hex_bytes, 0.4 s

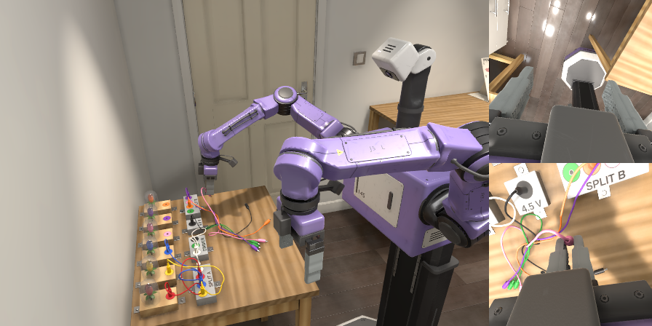R -176 752 1194, -11 99 -2, -9 1 100, 10. L 78 500 535, 0 100 0, -36 0 93, 94. Base. Camera 882, -3 47 88, 100 6 0

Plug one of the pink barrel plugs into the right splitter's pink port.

B10AF38D187DC316F0FF4800800800800800800000800800800
